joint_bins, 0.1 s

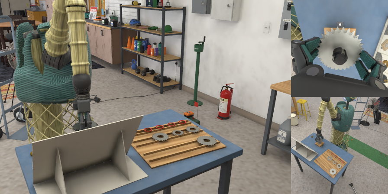R joints 157 21 -48 137 18 -12 88, 339 -559 109, 0 0 -100, 40 -92 0, 109. Torso joints 678. Base. Camera 772 -1744 716, -11 93 -35, 99 12 1

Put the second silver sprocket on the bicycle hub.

128 128 128 128 128 128 128 255 128 128 128 128
